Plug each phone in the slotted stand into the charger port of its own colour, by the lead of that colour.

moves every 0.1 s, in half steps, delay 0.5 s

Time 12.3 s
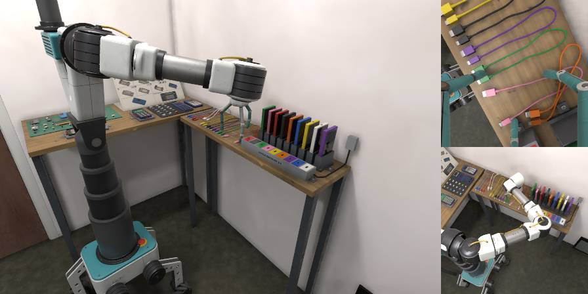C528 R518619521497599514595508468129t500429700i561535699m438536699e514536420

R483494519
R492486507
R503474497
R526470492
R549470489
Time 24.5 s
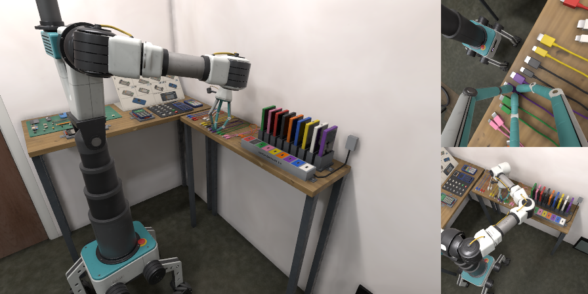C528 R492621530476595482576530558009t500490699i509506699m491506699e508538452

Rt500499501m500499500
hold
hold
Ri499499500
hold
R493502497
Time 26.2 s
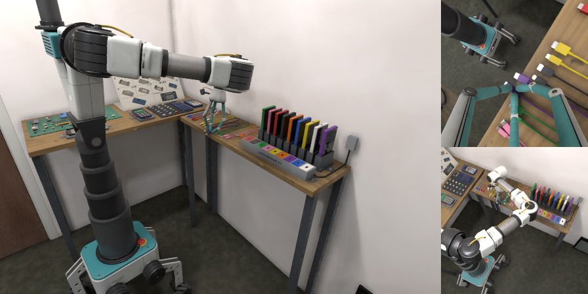C528 R487621527484598487577521561009t500488700i509505699m491505699e510538445

R492498494515500481500
R495498498509500489500
Ri500499500
Rt500502499
Rm501500499
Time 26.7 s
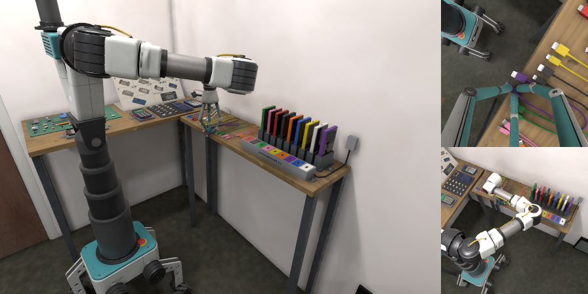C528 R487622526503600502578496562009t500488700i509506699m491505700e512537438

hold
Rt500501500i499499500m502499499
Rt500499500i496497500m501499500
hold
Rt500506498i493496497m508495497
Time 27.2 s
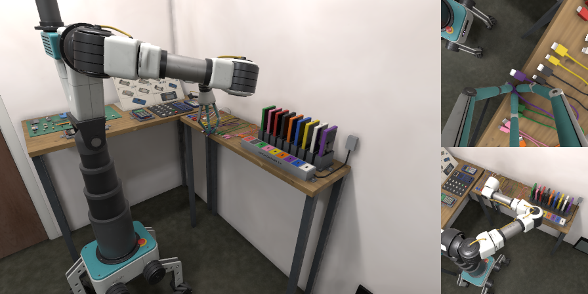C528 R487621526508600506578490562009t500489699i509505700m491505700e512538436

Rt500508498i492495496m510495496
hold
hold
Rt500506498
hold
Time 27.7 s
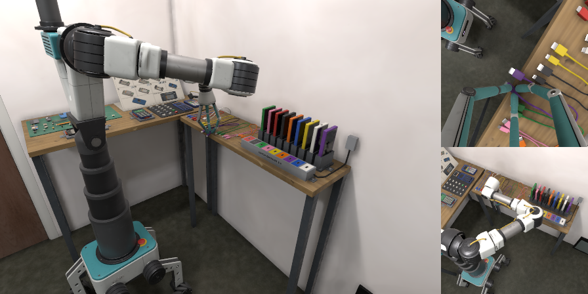C528 R487621526508600506578490562006t500488699i507504700m492504699e512538436

hold
R497498501
R491492496
R483482488
R475466482i494496497m507496497
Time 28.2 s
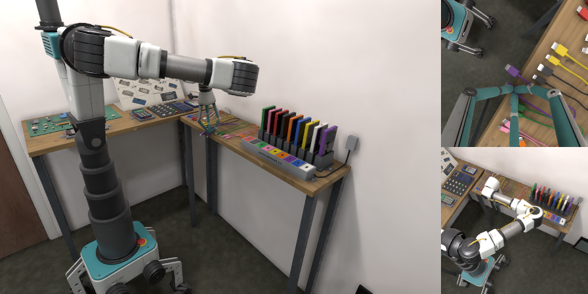C528 R487621526508600506578490562002t500491698i505503698m494503699e512538436

R471452478
R468440479m508496497
R470432480t500506498i492495496m509495496
R477442483t500507498i491494496m510494496
Rt500508497i489494495m512493495
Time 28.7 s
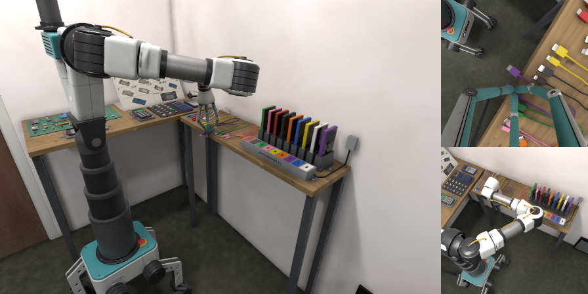C528 R485619525508600506578490562001t500492698i505503698m494503699e512537435

Rt500509497i488493495m513493494
Rt500510497i486492494m514492494
Rt500511496i485491493m516491493
hold
Rt500511496i484490492m517490492
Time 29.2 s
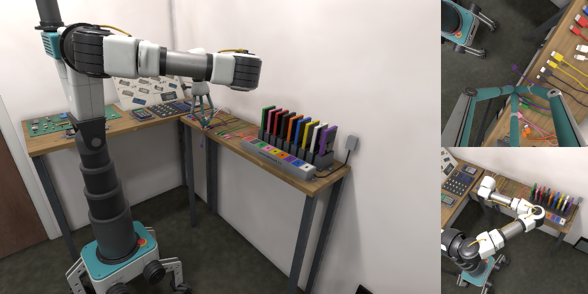C528 R480608521508599506578490562001t500492698i505503698m494503699e513533434

hold
hold
hold
hold
hold
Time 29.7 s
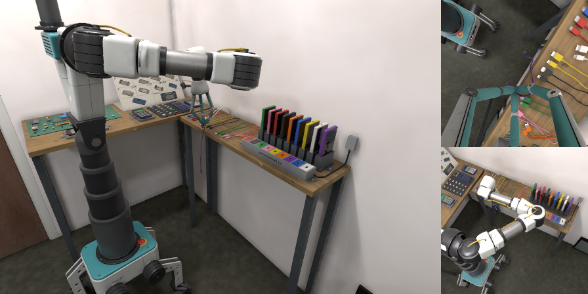C528 R480608521508600506578490562000t500494697i505503699m495504699e513532434

hold
hold
hold
hold
R502474477498508504500e505480474
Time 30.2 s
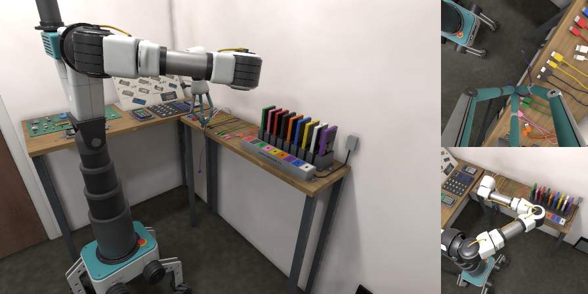C528 R480608521508600506578490562000t500494697i505503699m495504699e513532434

R510450450494516508500
R520422417492526514500
R530412395490534517500
R546412380491540516500t500511496i483489492m518489492
R562420374491544511500t500514495i480488490m520488490
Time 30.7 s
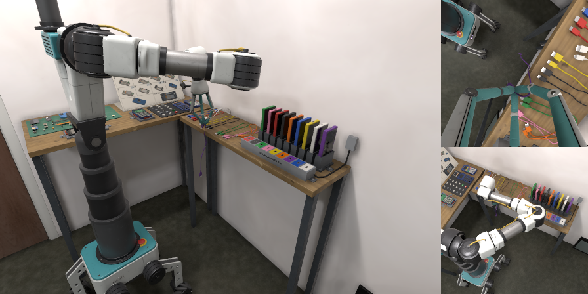C528 R480607520507600506579491561000t500494697i505503699m495504699e513532433

R580434372492544507500t500516494i478487488m523487488
R594446371494546504500i476486487m524486487e471472351
R601456370495546502500t500513495i480488490m520488490e462474357
R603458371494546499500t500510496i484490492m517490492
R603460371494546499500
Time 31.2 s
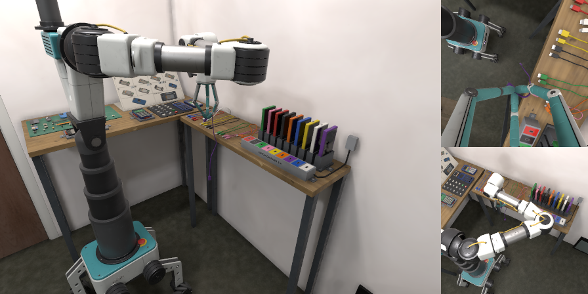C528 R487591498498600500591502541000t500494697i505503699m495503699e514523411

R605460372495546498500
R605458370495546498500
R606458373496546498500
R607458375496548500500
R612460384495548498500
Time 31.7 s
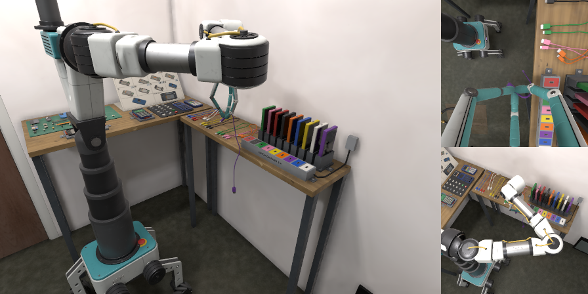C528 R508582471495600498600505508000t500494697i505504699m495504699e507518382

R614466414490546489500
R616472452487544476500t500511496i482489491m518489491
R614478497482540468500t500513495i480488490m520488490
R610484528478538461500t500515494i477486488m523486488e544496568
R609490541477534459500t500516493i476486487m524486487e548498583
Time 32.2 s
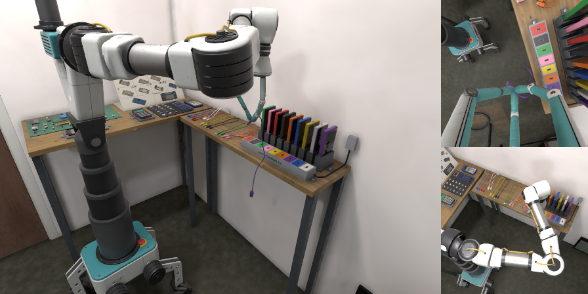C528 R531574445494600497597505474000t500494697i505504699m495504699e497517365

R611492542476534456500t500516494e544498586
R611496531477532454500e538502581
R614498521477532454500
R610500524476530456500
R604504532475528458500
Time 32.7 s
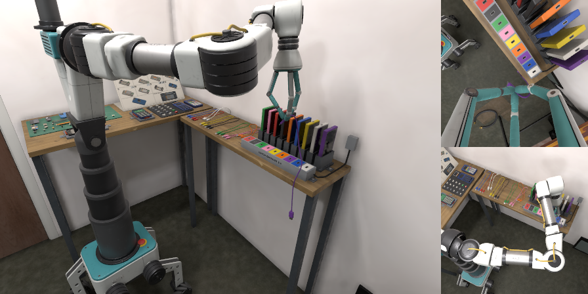C528 R557570441512598484584482448000t500495697i505504699m495504699e503516374

R592508549474526460500
R579512558474524462500
R557520553478518470500e515518606
R535528538485510480500e508516574
R516524518492504488500
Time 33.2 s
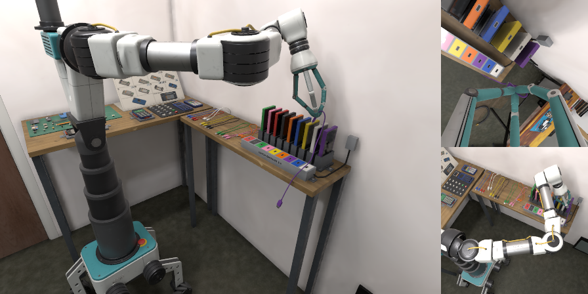C528 R582569445533587463560450437000t500496696i505504699m495504699e511517393

hold
hold
hold
R497498501
hold
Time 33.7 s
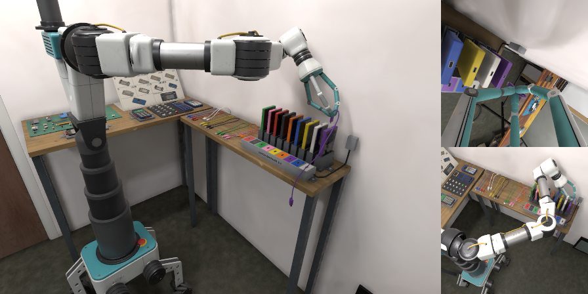C528 R595573453542573447541432439000t500496696i505504699m495504699e515520413

hold
hold
hold
hold
hold
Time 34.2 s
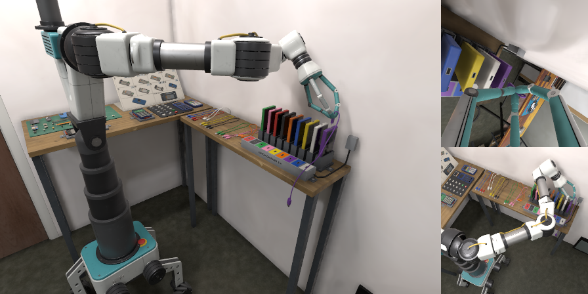C528 R595574453543573447540432439000t500496696i505504699m495504699e515521413

hold
hold
R497502501499500502500
R497510501498498505500
R497514501
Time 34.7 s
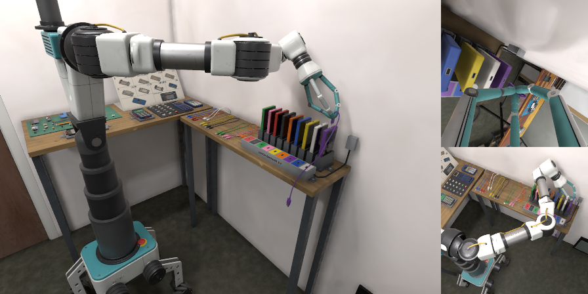C528 R595574453543573447540432439000t500496696i505504699m495504699e515521413

R497514501
R498510499
R498508499
hold
R496504500
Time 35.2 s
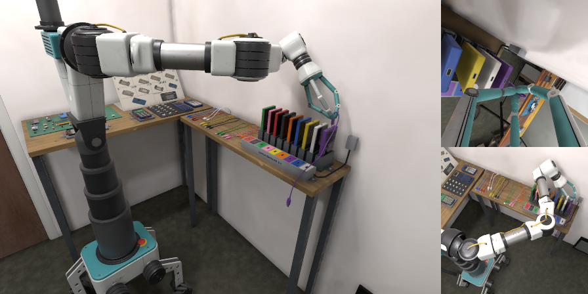C528 R595575453542573447542432440000t500497696i505504699m495504699e515521414

hold
hold
hold
hold
hold
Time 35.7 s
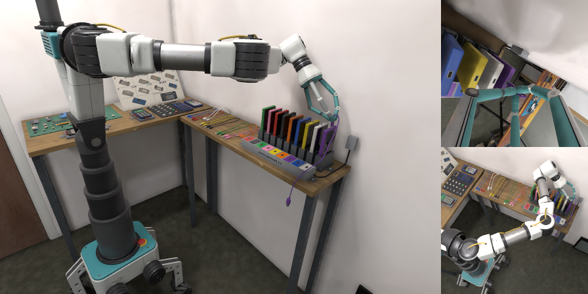C528 R595577453542573446543432440000t500498696i505505699m495505699e515522415

hold
hold
hold
hold
R497506501
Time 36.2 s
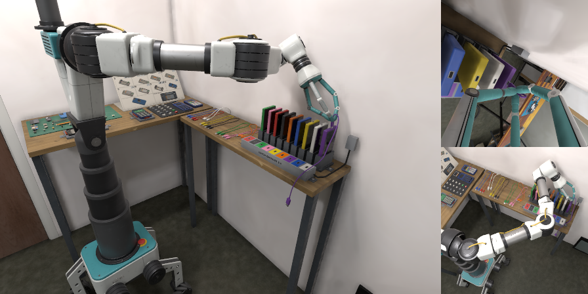C528 R595577453542573446543432440000t500499695i506505699m495505699e515522414

R497512503
R494516504
R494520504
R495522502
R497526503
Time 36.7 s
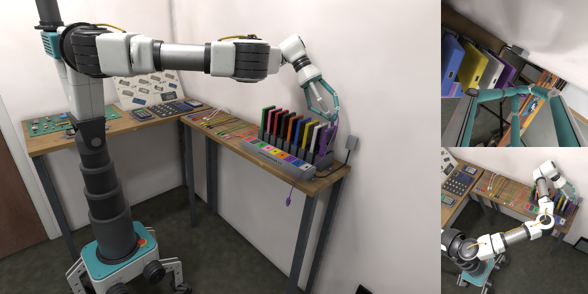C528 R595577453542573446542432440000t500499695i506505699m495505699e515522414

Ri475482487
Rm524482487
hold
hold
R503514493
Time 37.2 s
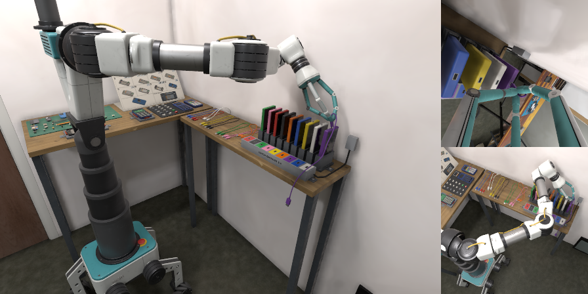C528 R594578455543573446542431441000t500501695i506507699m495507699e515523415

R506506492
R507498490
R506494492503498503500
R501496494503486503500
R494496495502474501500m524483487
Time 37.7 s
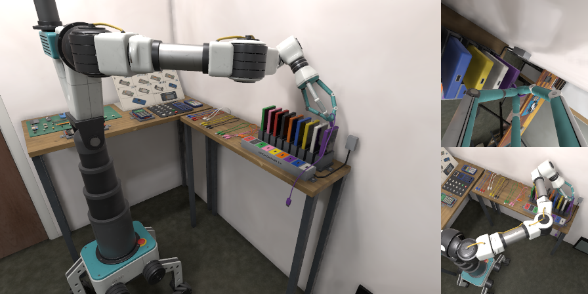C528 R594578455543572446542431441000t500501695i506507699m494507699e515523416

R490500498500474500500
R491504500500482500500t500496502i495494497m505494497
R494508504t500503500i485488493m515489493e499498488
R494512504t500510496i476483487m524484487
R495516502
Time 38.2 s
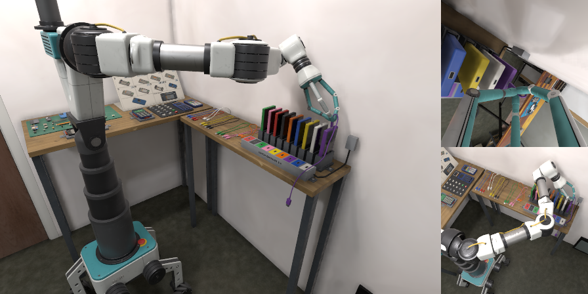C528 R596577453545574449546432443000t500500695i504505699m495505699e515523412

R497520503
R497522503
R497524503
hold
hold
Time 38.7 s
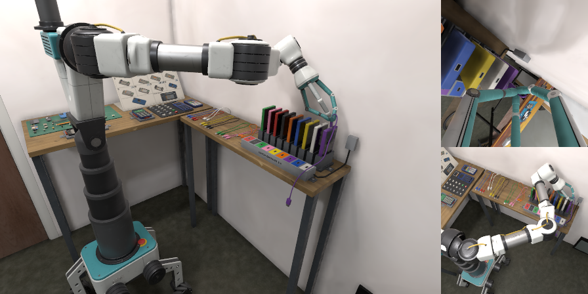C528 R595578454549573452550432447000t500501694i504506699m496506699e514522408

R497516501
hold
hold
R498510499
R498506499
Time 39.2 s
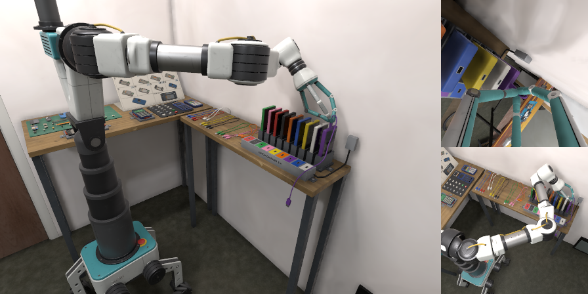C528 R595579454549573452550431447000t500502694i504508699m496507699e514523409

R499500497
R499496497
R499496497502498501500
hold
hold
hold
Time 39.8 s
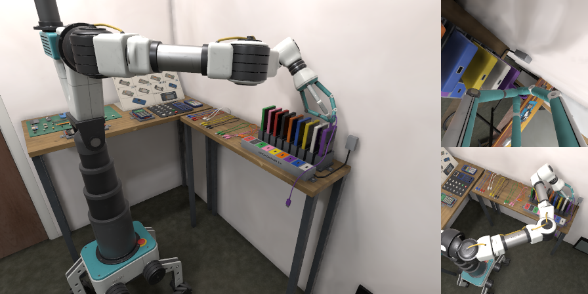C528 R595579454549573452550432447000t500502694i504507699m496507699e514523409

Rt500509497i477483487m523484488
Rt500504500i484487491m516487492
Rt500494503i497494497m503495497
Rt500488505i506500500m495500500
Rt500486505i507501500m493501500
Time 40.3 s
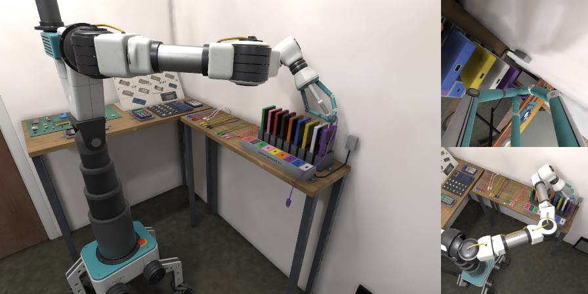C528 R595579454549573453551432447000t500501694i504506699m496506699e514522408

Rt500485506i506501500m494501501
Rt500483506i503500500m498500501
Rt500482506i501500500
Rt500481506i499500500m501500500
Rt500479506
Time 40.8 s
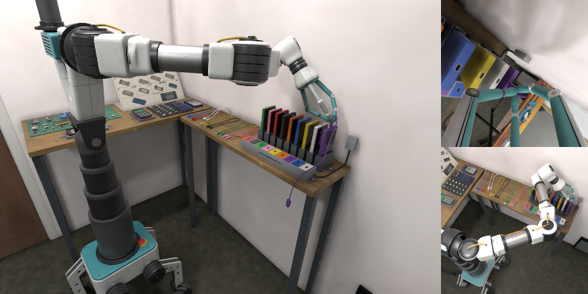C528 R595578454549573453551432447003t500498696i509506700m491506699e514522408

R498508499t500478506
Rt500477506
Rt500477506
Rt500476506
hold
